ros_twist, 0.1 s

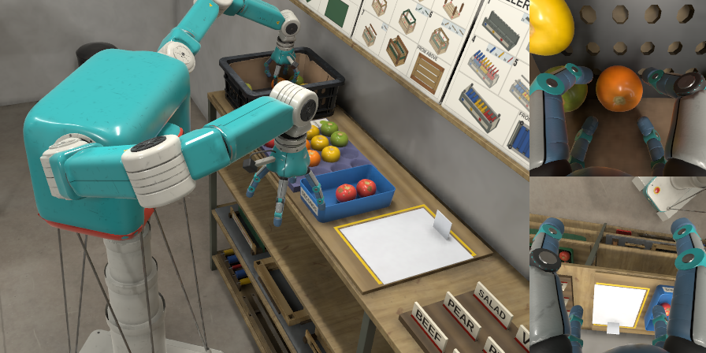R 449 -177 285, 0 0 -100, 0 100 0, 126, tips 0 -73 123, 72 0 123, 0 72 123, -72 0 123. L 242 787 76, -9 12 -99, -16 -98 -11, 70, tips 0 41 123, 42 0 123, 0 -42 123, -42 0 123. Base. Camera 605 -1138 1011, -17 80 -57, 97 23 4

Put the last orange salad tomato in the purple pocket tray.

right_twist: {linear: {x: 0.000, y: 0.000, z: 0.000}, angular: {x: 0.00, y: 0.00, z: 0.00}}
right_gripper: {position: 0.126}
right_thumb: {thumb_x: 0.000, thumb_y: 0.000, thumb_z: 0.000}
right_index: {index_x: 0.000, index_y: 0.000, index_z: 0.000}
right_middle: {middle_x: 0.000, middle_y: 0.000, middle_z: 0.000}
right_ring: {ring_x: 0.000, ring_y: 0.000, ring_z: 0.000}
left_twist: {linear: {x: -0.002, y: 0.004, z: -0.055}, angular: {x: 0.00, y: 0.00, z: 0.00}}
left_gripper: {position: 0.062}
left_thumb: {thumb_x: 0.000, thumb_y: 0.000, thumb_z: 0.000}
left_index: {index_x: -0.012, index_y: 0.000, index_z: 0.000}
left_middle: {middle_x: 0.000, middle_y: 0.013, middle_z: 0.000}
left_ring: {ring_x: 0.012, ring_y: 0.000, ring_z: 0.000}
cmd_vel: {linear: {x: 0.000, y: 0.000}, angular: {z: 0.00}}
